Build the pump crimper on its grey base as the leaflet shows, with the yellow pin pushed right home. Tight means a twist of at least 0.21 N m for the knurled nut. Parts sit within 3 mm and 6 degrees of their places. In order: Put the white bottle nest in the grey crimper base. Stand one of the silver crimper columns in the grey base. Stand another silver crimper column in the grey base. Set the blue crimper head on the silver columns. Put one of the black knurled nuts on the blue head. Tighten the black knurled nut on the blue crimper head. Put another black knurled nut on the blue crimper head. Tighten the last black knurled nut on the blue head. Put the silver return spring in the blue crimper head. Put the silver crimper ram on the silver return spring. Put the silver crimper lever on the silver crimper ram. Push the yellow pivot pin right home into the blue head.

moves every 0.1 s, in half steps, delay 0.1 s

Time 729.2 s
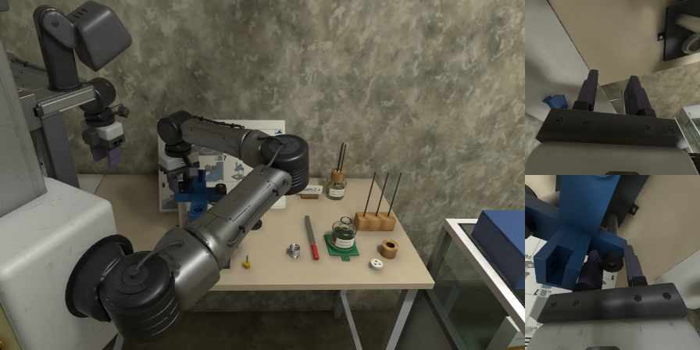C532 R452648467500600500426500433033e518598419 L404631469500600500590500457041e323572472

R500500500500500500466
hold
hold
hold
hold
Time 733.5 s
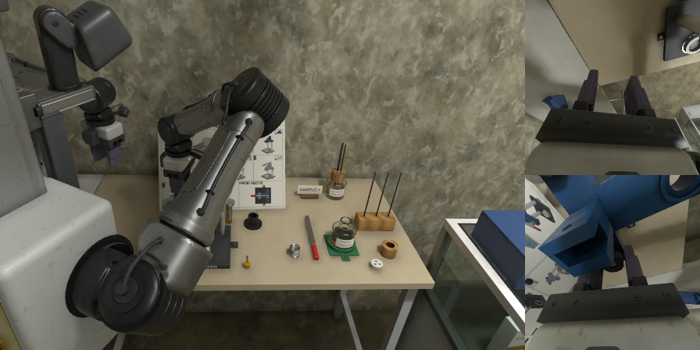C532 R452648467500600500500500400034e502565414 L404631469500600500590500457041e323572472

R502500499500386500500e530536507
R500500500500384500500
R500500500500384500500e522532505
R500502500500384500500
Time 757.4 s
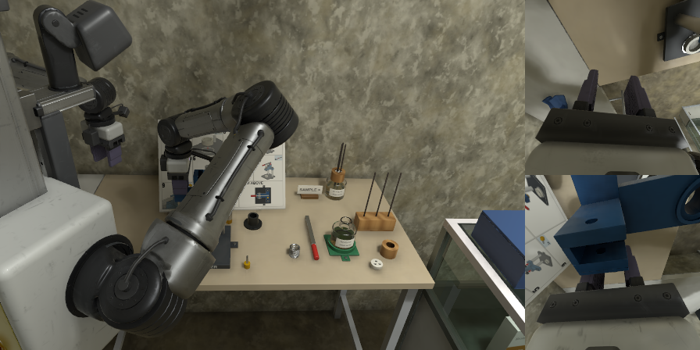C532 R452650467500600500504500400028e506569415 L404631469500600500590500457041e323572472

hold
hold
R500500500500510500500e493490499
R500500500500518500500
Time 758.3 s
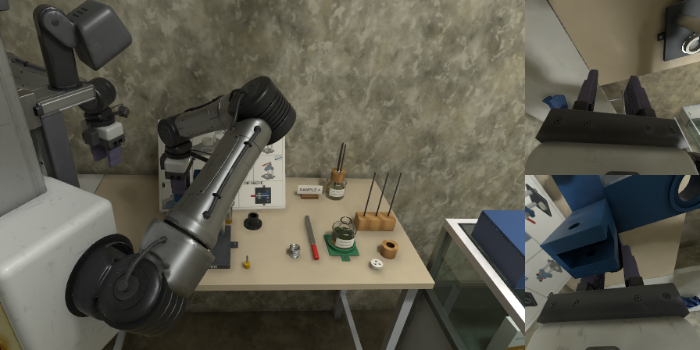C532 R452650467500600500492500400028e505568415 L404631469500600500590500457041e323572472

hold
hold
hold
hold
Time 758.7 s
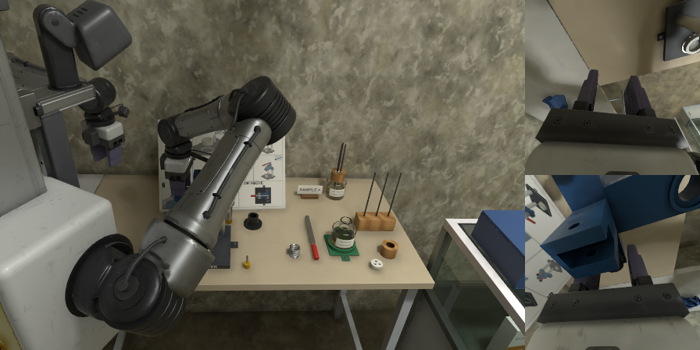C532 R452650467500600500492500400042e505568415 L404631469500600500590500457041e323572472

R500500500500500500460
R500500500500500500460
R500500500500500500460
hold
R500500500500500500468
hold
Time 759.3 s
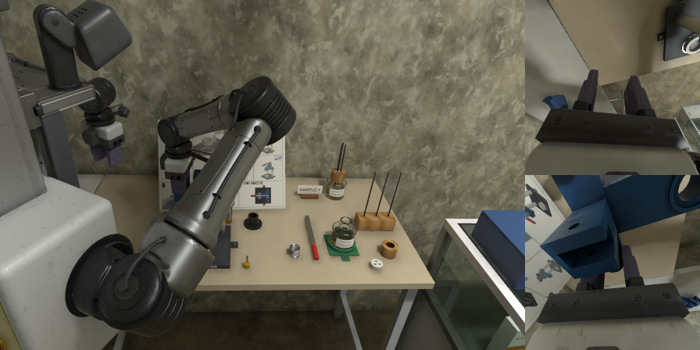C532 R452650467500600500492500400028e505568415 L404631469500600500590500457041e323572472

R500500500500502500500
R500500500500506500500
R500500500500510500500
R500500500500512500500
R500500500500510500500
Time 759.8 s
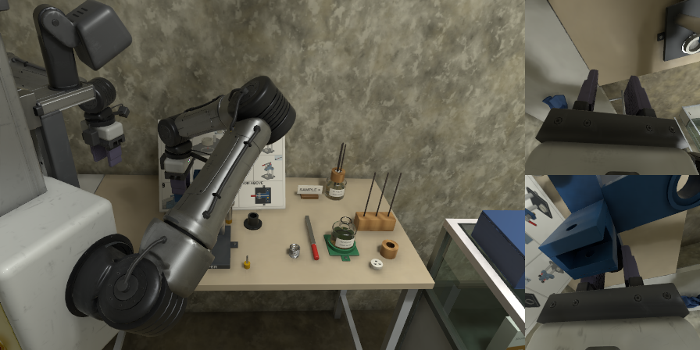C532 R452650467500600500487500401027e504567415 L404631469500600500590500457041e323572472

hold
hold
R500500500500508500500
R500500500500514500500
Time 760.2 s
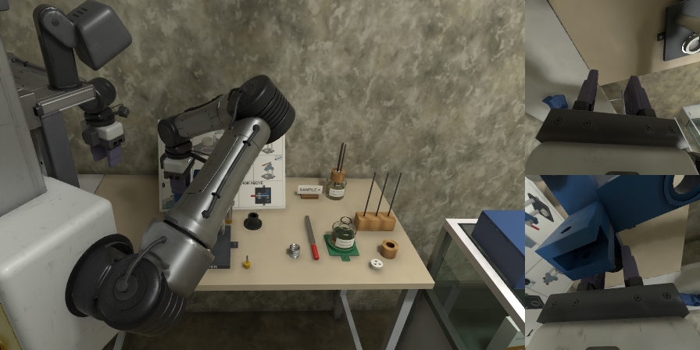C532 R452650467500600500483500401027e504567415 L404631469500600500590500457041e323572472

R500500500500512500500
hold
hold
R500500500500502500514
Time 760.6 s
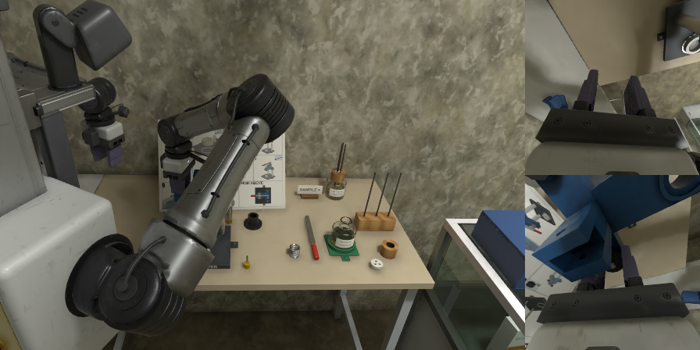C532 R452650467500600500478500403027e504567415 L404631469500600500590500457041e323572472

hold
hold
hold
hold
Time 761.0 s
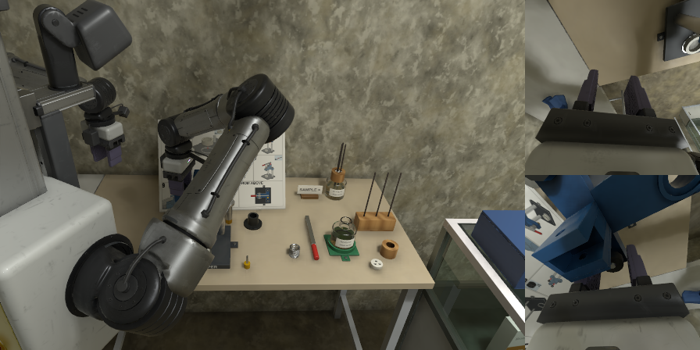C532 R452650467500600500477500403041e504567415 L404631469500600500590500457041e323572472

hold
L500484500
R500496500 L500466500
R500478500 L501442502
R500454500500498500500 L501424502
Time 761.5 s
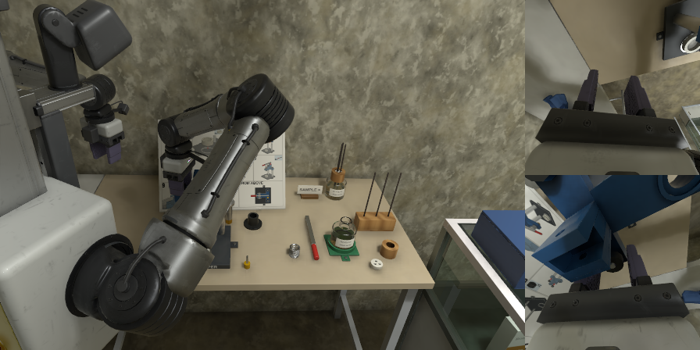C532 R452649467500600500477500403041e504566414 L404626469500600500590500457041e323570471

R501422502500486500500 L501406502500502500500
R506402499500470500515e511468468 L501400502e501462475
R539408494500452500500e535478458 L501406502e504462476
R575436485500440500500e563498451 L503420501e505470479
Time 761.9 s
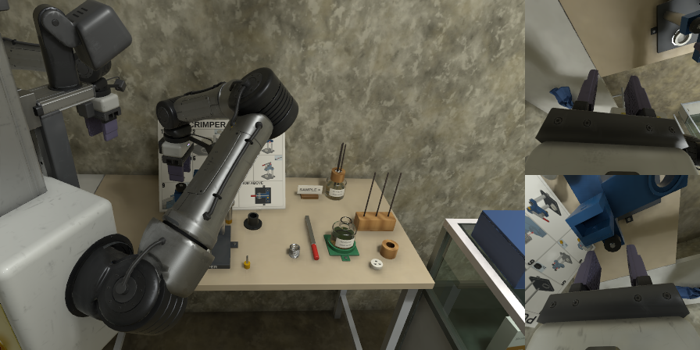C532 R453633467500600500491500400041e507560408 L404607469500600500590500456041e323563466

R608480480500442500500e584522449 L504442498
R623514477500446500500e590536447 L502462499
R629534476499450498500e589544445 L498482501
R629536476499450498500e582546444
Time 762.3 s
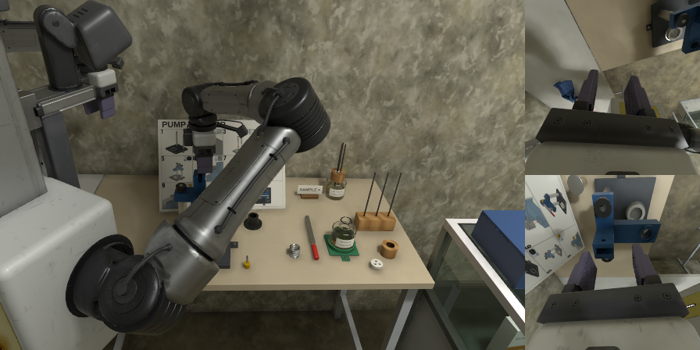C532 R476630463500600501531501405056e525567397 L404596469500600500590500456041e323560464

R629534476500450500500e574546441
R627534477500450500500e566548440
R627536477499450498500e560548441
R624538476499448498500e553550445
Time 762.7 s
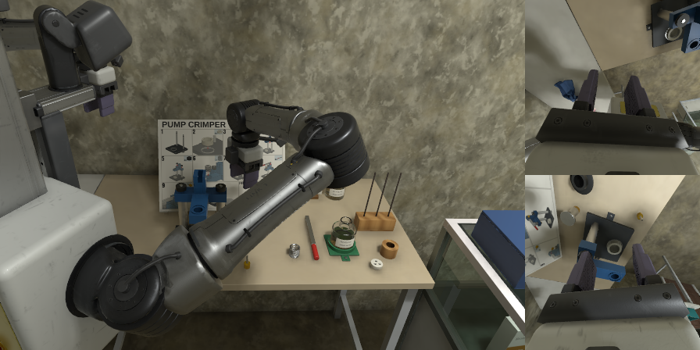C532 R502637458500600500563501422056e540577384 L404596469500600500590500456041e323560464

R619552479500444500500e545552451
R608570480500444500500e538554459
R590592482500460500500e530556474
R570608488499478498500e522558487 L500500500
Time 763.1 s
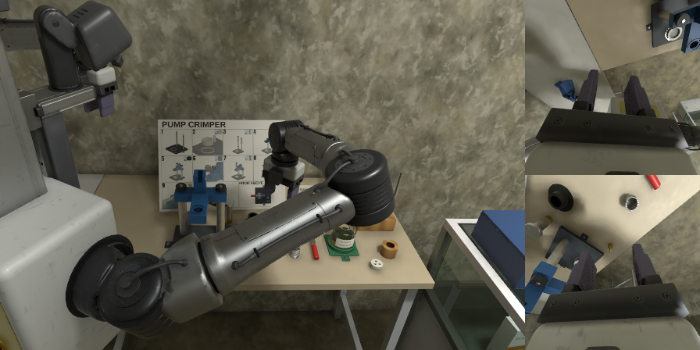C532 R526649454499600500587501451056e548588376 L404596469500600500590500456041e323560464

R543612492e513552500
R524606495e507546510
R509580500502500499500
R503554501
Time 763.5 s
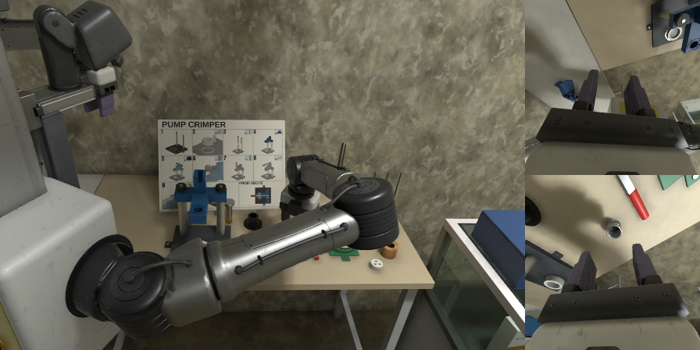C532 R535671452500600499590500456056e550598377 L404596469500600500590500456041e323560464

R500526500
R500508500500500500500
hold
hold
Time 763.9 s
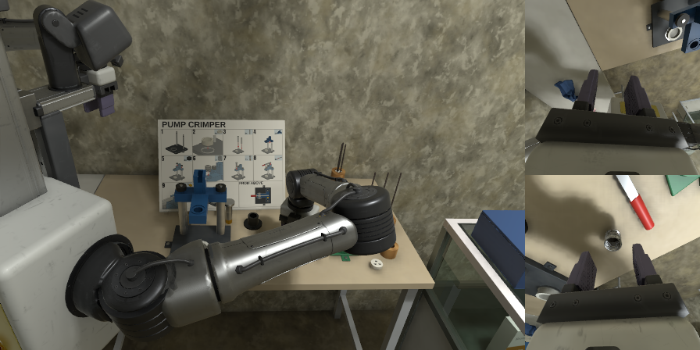C532 R535676452500600500590500456056e550600378 L404596469500600500590500456041e323560464

R500500500
hold
R501510497
R501524497
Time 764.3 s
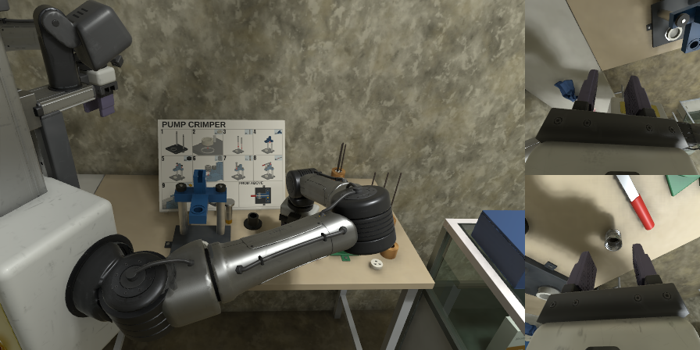C532 R535677452500600500590500456056e550600378 L404596469500600500590500456041e323560464

R501538497
R499546498
R499542498
R499534498
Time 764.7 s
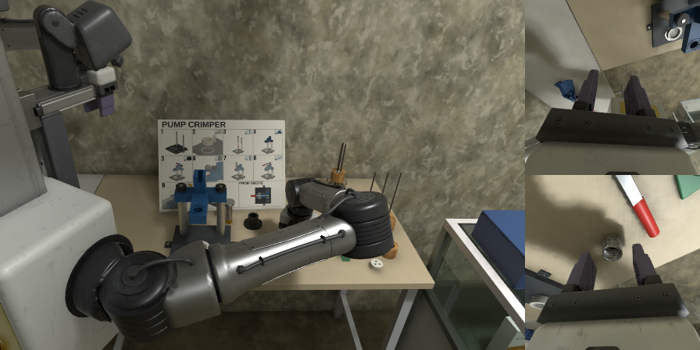C532 R535685452500600500590500456056e550604379 L404596469500600500590500456041e323560464

R500520500
hold
hold
R500500500500500500460
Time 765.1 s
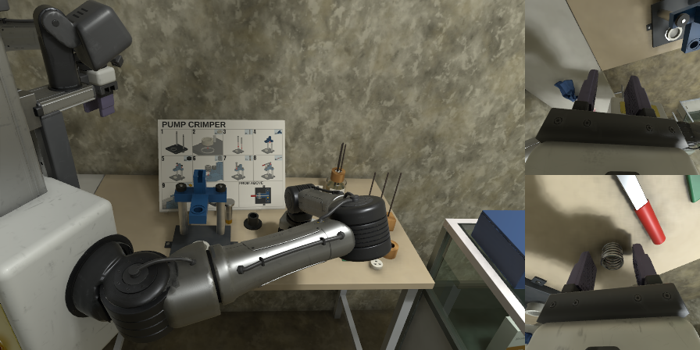C532 R535688452500600500590500456056e550606380 L404596469500600500590500456041e323560464

R500500500500500500460
R500500500500500500460e497492504
hold
R500500500500500500460
R500500500500500500463
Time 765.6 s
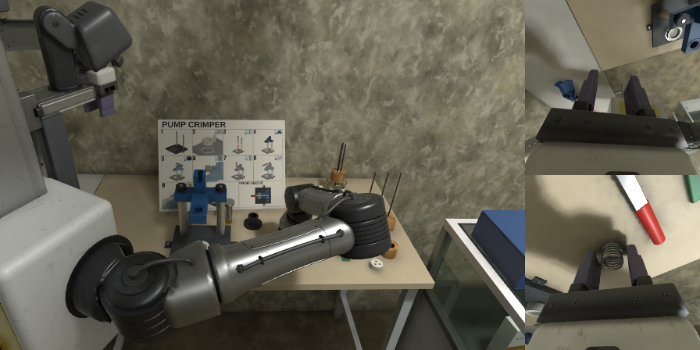C532 R535688452500600500590500456033e550605380 L404596469500600500590500456041e324560464

hold
hold
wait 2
R500482500
R497462499
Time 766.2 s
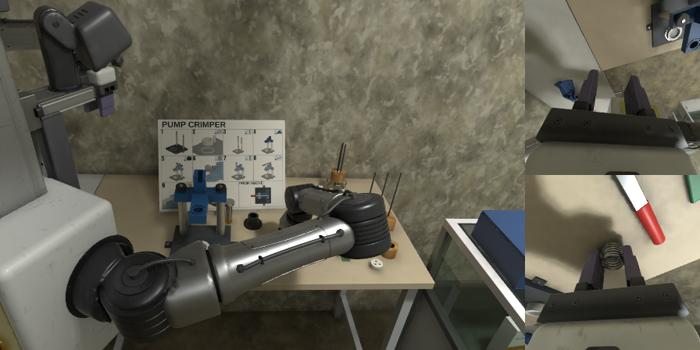C532 R535687452500600500590500456031e550604380 L404596469500600500590500456041e324560464

R481438498
R460426495
R430424494
R409430492e487450509
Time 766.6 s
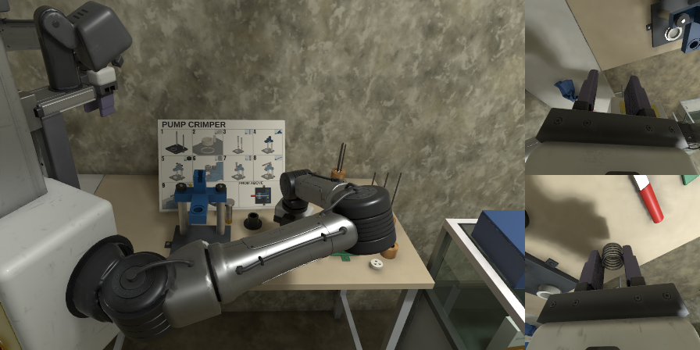C532 R527673451500600501590500456031e550598378 L404596469500600500590500456041e324560464

R397434491
R395434492
R397434491
R397434491
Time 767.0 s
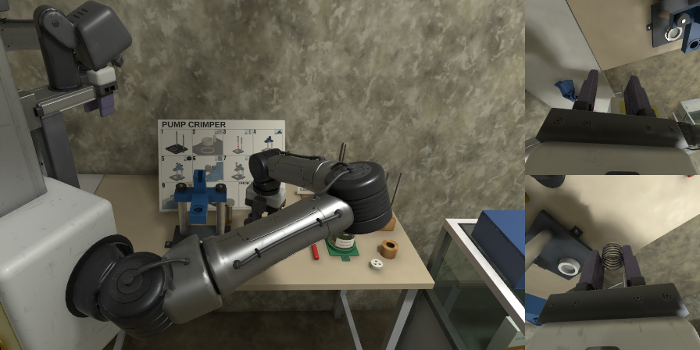C532 R506659449501600500590500456031e546588382 L404596469500600500590500456041e324560464

R397434491e467450532
R397434491e460446536
R398434492e457448535
R400438492e455454536
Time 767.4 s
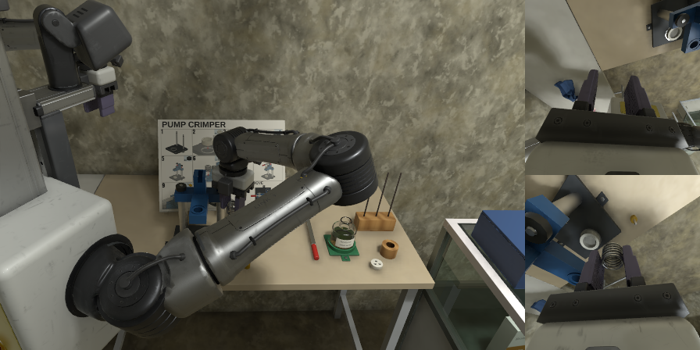C532 R485645447501600500590500456031e538577389 L404596469500600500590500456041e324560464

R406446491e454458534
R420462493e458466532
R449494496
R477516498
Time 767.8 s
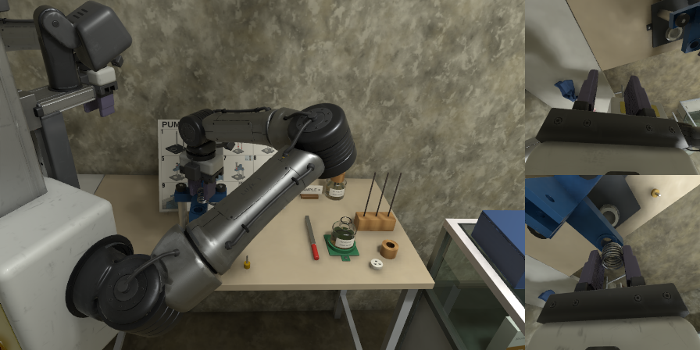C532 R468638445500600500590500456031e530571395 L404596469500600500590500456041e324560464

R495520498
R500508500
hold
hold
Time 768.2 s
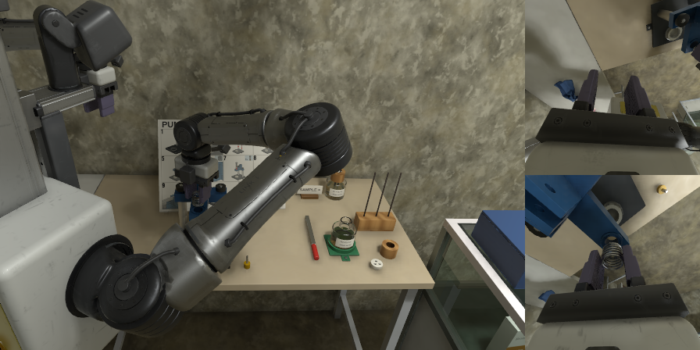C532 R468640445500600500590500456031e529572396 L404596469500600500590500456041e324560464

R500508500
R500516500
R498520501
R498520501
R500518500
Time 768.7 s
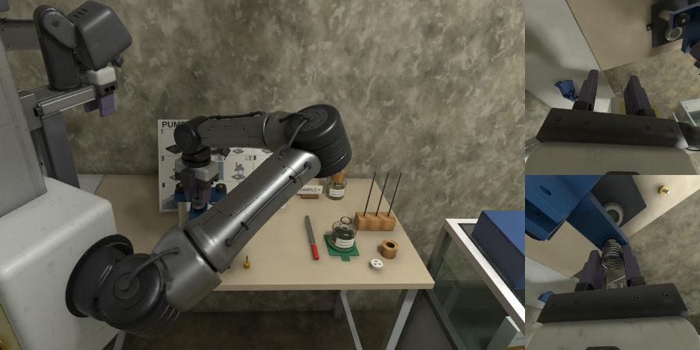C532 R467643445500600500590500456031e529574398 L404596469500600500590500456041e324560464

R500516500
hold
hold
R500502500
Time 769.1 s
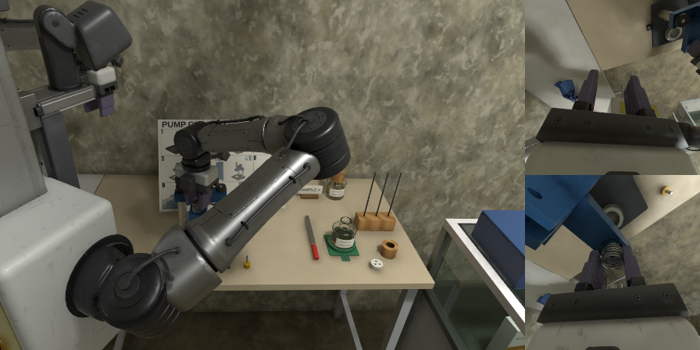C532 R467646445500600500590500456031e529575398 L404596469500600500590500456041e323560464

hold
R500502500500500500514
hold
hold
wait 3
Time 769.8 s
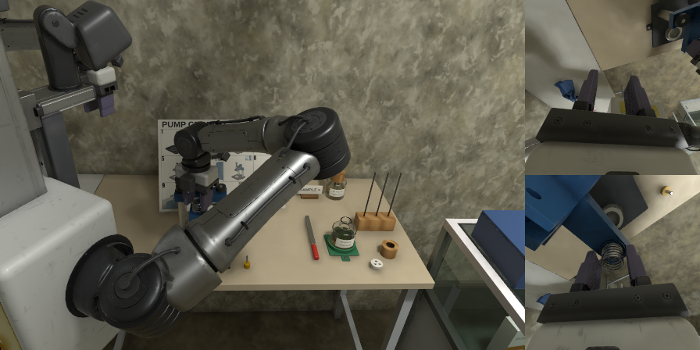C532 R467646445500600500590500456045e530575398 L404596469500600500590500456041e323560464

hold
hold
R500480500
R502458504500500500515
R510436524496500502500
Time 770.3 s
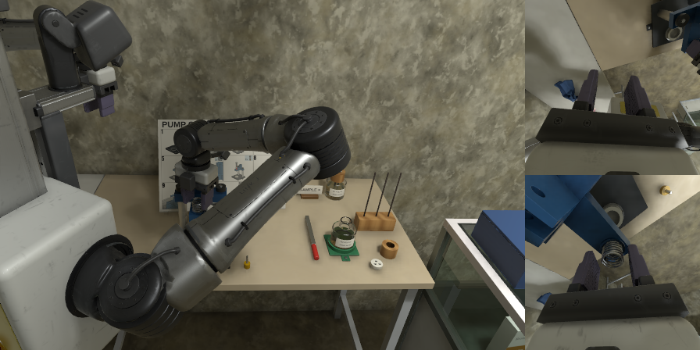C532 R467642445500600500590500456045e530573397 L404596469500600500590500456041e324560464

R522428549491500504500e490482498
R533438580486500507500e481498520
R542456602482500509500e475518544
R547472613478500511500e464532562
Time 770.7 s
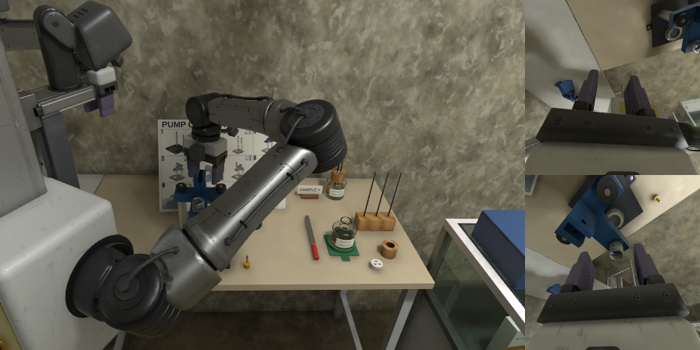C532 R474629460496599491590500456060e526573401 L404596469500600500590500456041e324560464

R548486615477502512500e451540573
R545520605475500512500e444558581
R537558589473500513500e442578582
R524596557473500513500e452590570
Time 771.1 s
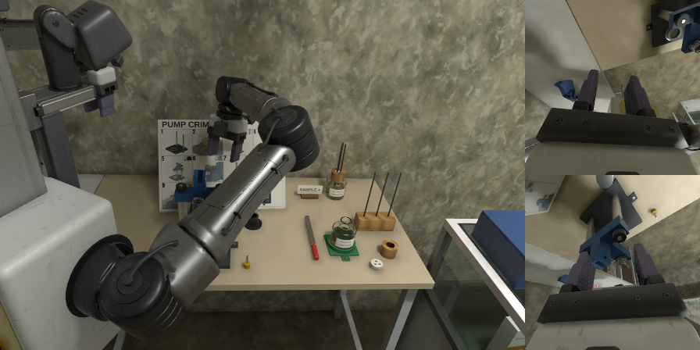C532 R483632481486595473590501456060e515584417 L404596469500600500590500456041e324560464

R512620528474500511500e464592554
R504624507479500508500e479586535
R499610498484500508500e486576522
R499582498489500505500e487554515
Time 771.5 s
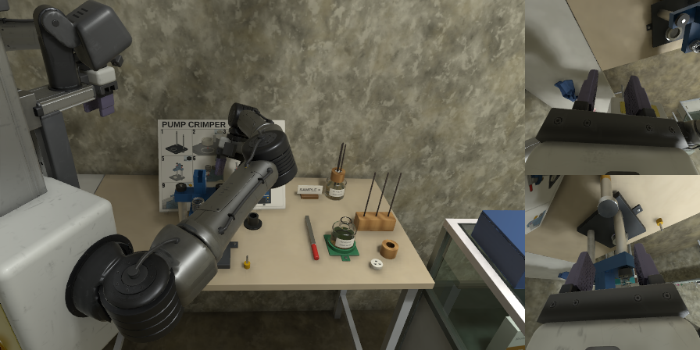C532 R484655485479589458590500456060e510602425 L404596469500600500590500456041e324560464

R499554498493500504500
R500526500
hold
hold
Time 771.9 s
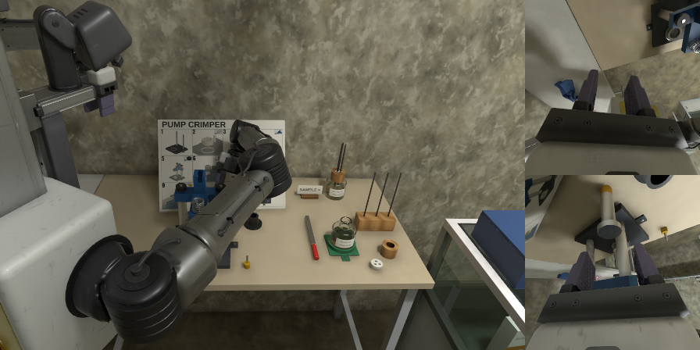C532 R484663485478587456590500456060e509607426 L404596469500600500590500456041e324560464

hold
R501516502
R501534502
R500548500
R499546498
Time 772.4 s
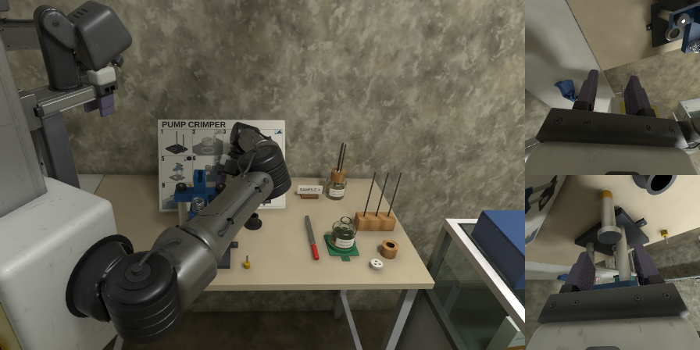C532 R484667485478587456590500456060e508610427 L404596469500600500590500456041e324560464

R502538499
R500530500
R500516500
hold
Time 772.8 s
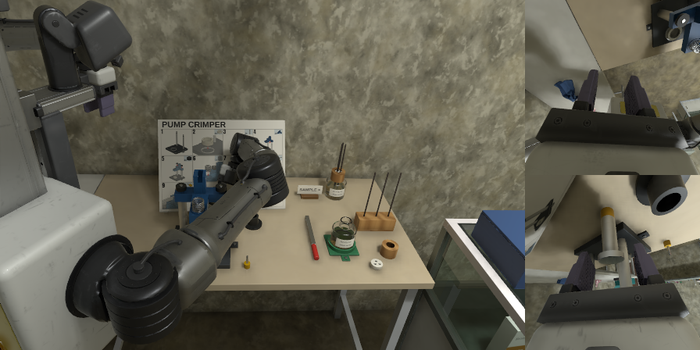C532 R484674485478587456590500456060e508614427 L404596469500600500590500456041e324560464

hold
R501500502497500499460
R500500500497500499460
R498500501500500500460
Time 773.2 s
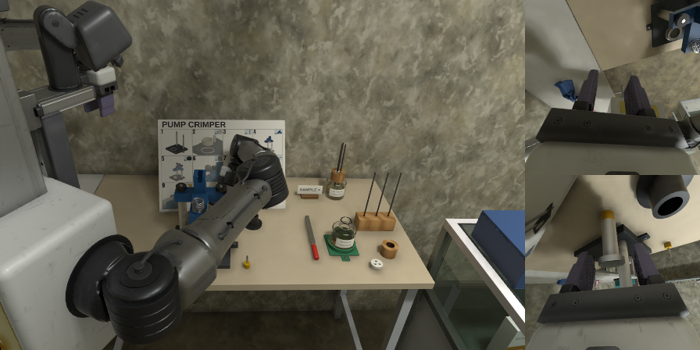C532 R484675485478586455590500456060e507615428 L404596469500600500590500456041e324560464

hold
R500500500500500500460
R500500500500500500460
R500500500500500500460
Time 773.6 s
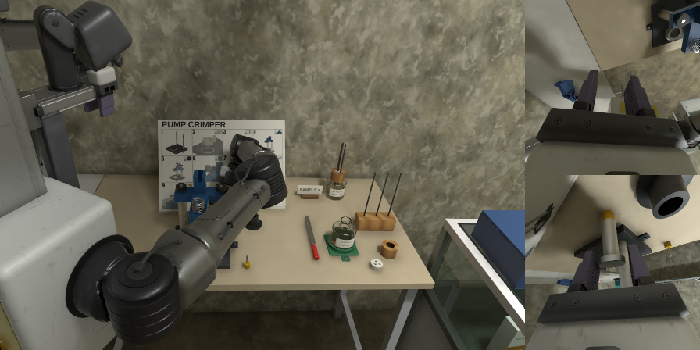C532 R484675485478587455590500456036e507615427 L404596469500600500590500456041e324560464

hold
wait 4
R500478500
R500454500
R501418502500504500500e506446495
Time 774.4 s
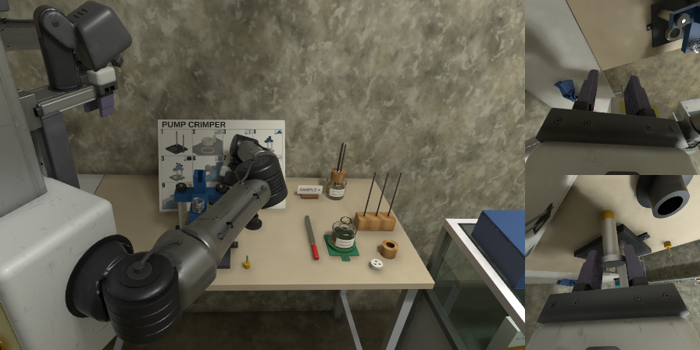C532 R484672485478587455590500456035e508612427 L404596469500600500590500456041e324560464

R501392502500508500500
R501370502500510500500
R500366500500510500500
R496364496500510500500e500430487
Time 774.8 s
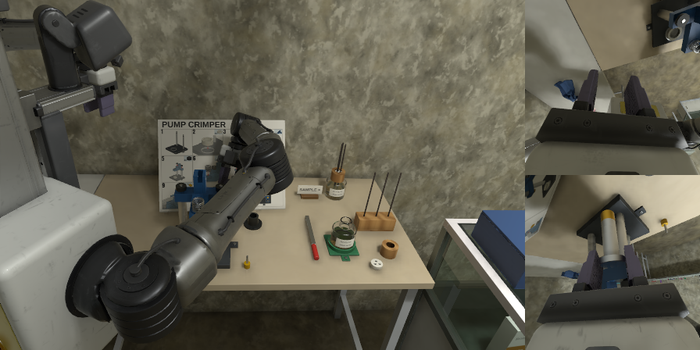C532 R484650485476587456587500451035e510599425 L404596469500600500590500456041e323560464

R494366487500510500500e502426481
R485376465498512501500e517424467
R474390439498514501500e539426447
R463414411500514500500e558434431
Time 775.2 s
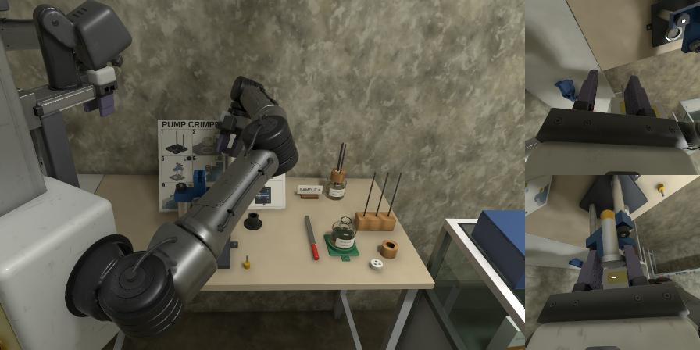C532 R482623480472587458583500444035e513583418 L404596469500600500590500456041e323560464

R455438395500512500500e562442422
R449460384498512501500e558452420
R449476383498510501500e552464425
R457512399498508501500e546486439
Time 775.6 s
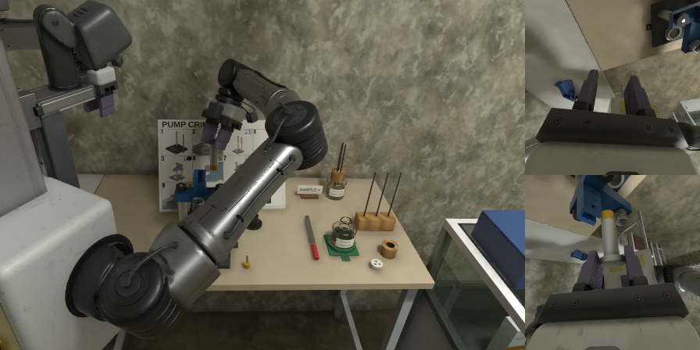C532 R472611458469587461578499437035e525573402 L404596469500600500590500456041e323560464

R468544422498506501500e536504460
R483556457498504501500e524516481
R492546484e513516496
R497528499
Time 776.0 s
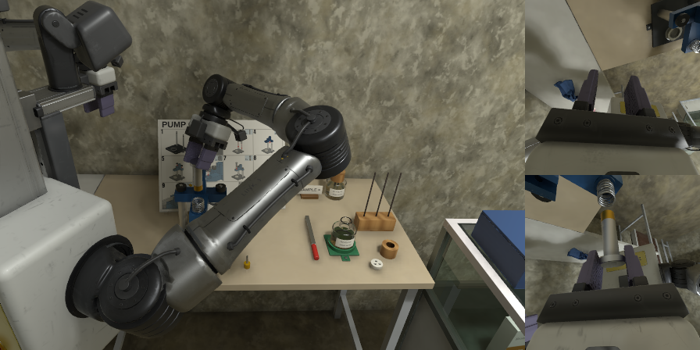C532 R467619444468587462575499434035e531574397 L404596469500600500590500456041e323560464

hold
hold
hold
R503510501
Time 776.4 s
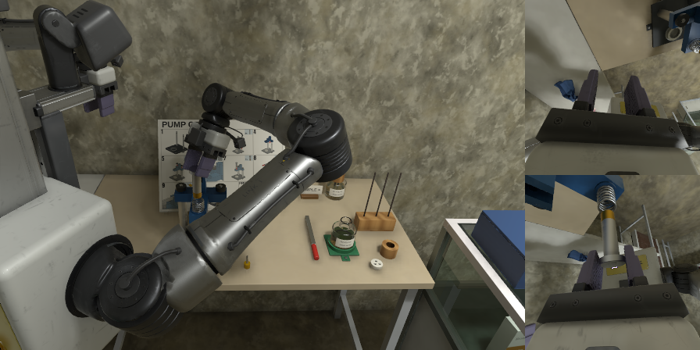C532 R466622444467587462575499434035e531575397 L404596469500600500590500456041e324560464

R502520499502500499500
R502526499
R500526500
R501528502
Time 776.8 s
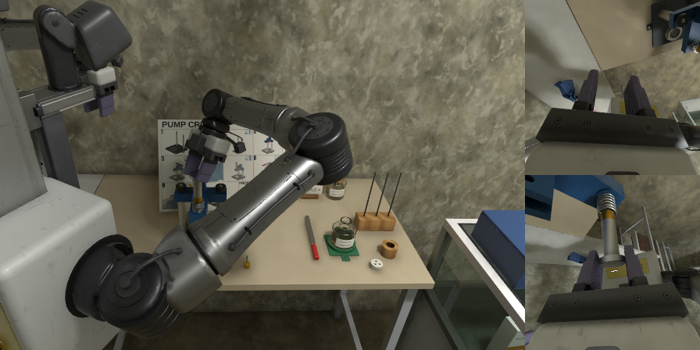C532 R467627444468587463575499434035e532577398 L404596469500600500590500456041e324560464

R500528500
R500526500
R500528500
R501534502
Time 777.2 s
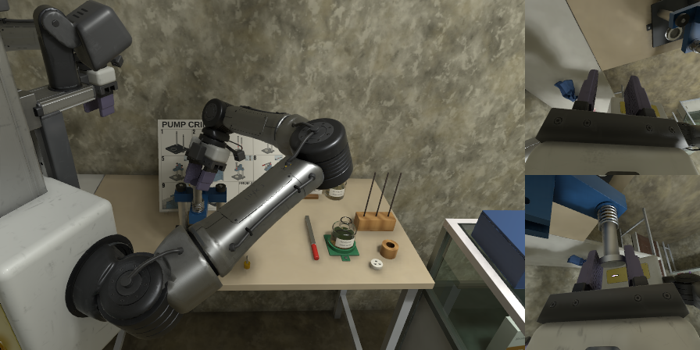C532 R467633444468587463575499434035e532581399 L404596469500600500590500456041e324560464

R501538502e501514506
R500538500e501512506
R500536500e501514506
R500528500e503514505
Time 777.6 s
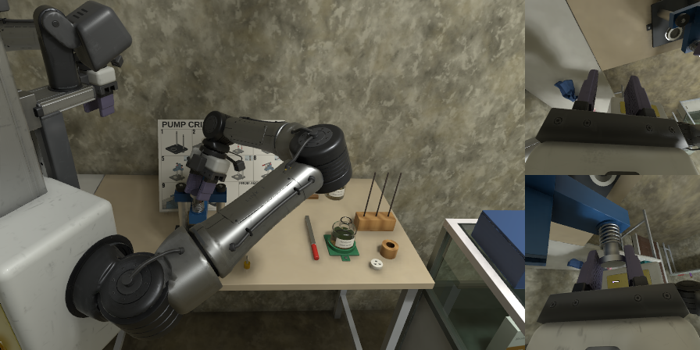C532 R467641444468587463575500434035e533584400 L404596469500600500590500456041e324560464

R500520500e502510504
R501508502e501504502
Re500502500
hold
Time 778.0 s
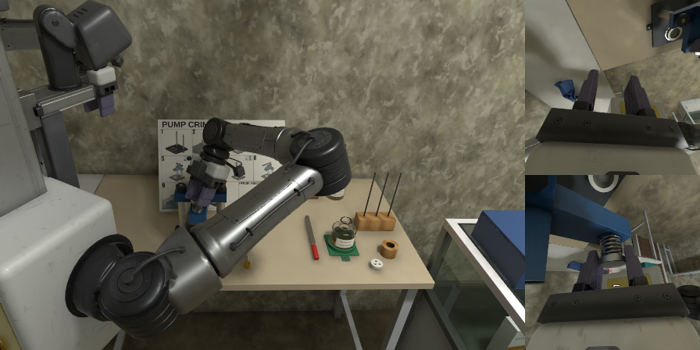C532 R467643444468587462575499434035e533585401 L404596469500600500590500456041e323560464

hold
R500498500
hold
hold
hold
R500500500500500500514
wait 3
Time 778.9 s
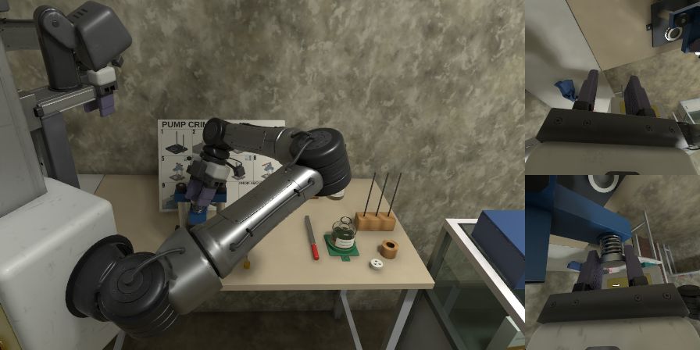C532 R467643444468587463575499434035e533585401 L404596469500600500590500456041e324560464

hold
hold
hold
hold
R500480500
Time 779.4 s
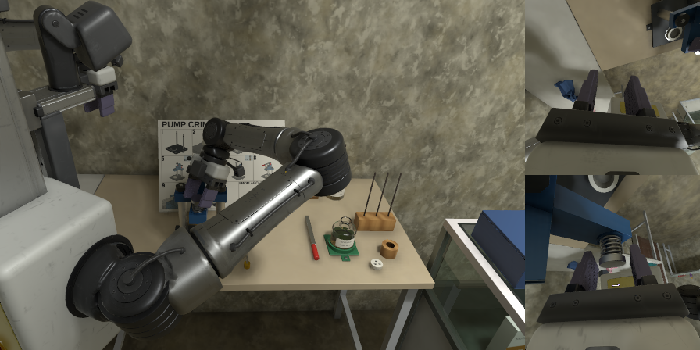C532 R467643444468587463575499434049e533585401 L404596469500600500590500456041e324560464

R505462502500500500487
R533458513503494501500
R567472527506486499500
R596498540508478498500e513510489
